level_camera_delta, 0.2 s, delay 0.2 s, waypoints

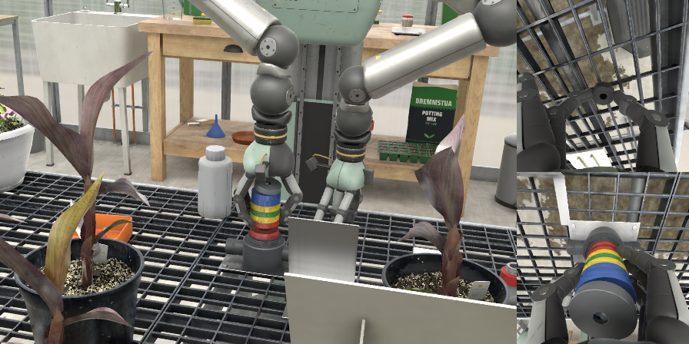R 33 487 1095, 0 100 0, -99 0 11, 47, tips 0 -31 145, 23 26 146, 0 34 147, -23 22 145. L 205 567 1247, 0 100 0, 57 0 82, 25, tips 0 23 144, 23 -94 136, 0 -20 146, -23 -97 133. Base. Camera 1337, 1 34 94, 100 -4 0

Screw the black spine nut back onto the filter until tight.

R500514500500500499486t500512497i500491497m500489498r500497499 L500501500500501500485t500488496i500504503m500518493r500510507 B500500500
